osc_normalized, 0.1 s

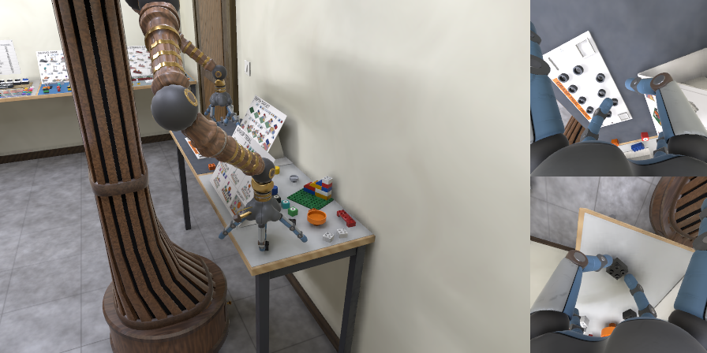R 313 -494 29, 0 0 -100, 44 90 0, 38, tips 0 -29 179, 146 0 157, 0 29 179, -146 0 157. L 484 551 119, 0 0 -100, 92 38 0, 40, tips 0 30 179, 146 0 157, 0 -30 178, -146 0 157. Base. Camera -114 -1546 864, 34 82 -45, 92 -38 0

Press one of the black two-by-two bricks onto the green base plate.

[-0.001, 0.000, -0.009, 0.000, 0.000, 0.000, 0.69, 0.000, 0.008, 0.000, 0.000, 0.000, 0.000, 0.000, -0.010, 0.000, 0.000, 0.000, 0.000, 0.000, 0.000, 0.000, 0.000, 0.000, 0.000, 0.58, 0.000, 0.000, 0.000, 0.000, 0.000, 0.000, 0.000, 0.000, 0.000, 0.000, 0.000, 0.000, 0.000, 0.000, 0.000]
